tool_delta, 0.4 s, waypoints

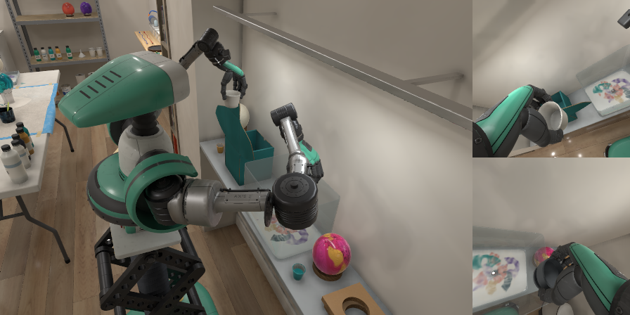R 220 605 818, -16 99 -2, 95 14 -27, 59, tips 16 10 124, 21 85 125, 4 85 125, -12 79 122, -27 81 109. L -6 452 1107, -7 99 -7, -87 -10 -49, 53, tips 15 -13 124, 21 -80 125, 4 -82 125, -13 -78 122, -28 -78 110. Base. Camera 936, 1 55 84, 100 -2 0

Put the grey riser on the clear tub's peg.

R501498499500500500485t499510499i500495500m500495499r500500500l500501500 L497501500500500500485t500490499i500503500m500505499r500501500l500499500 B516465504
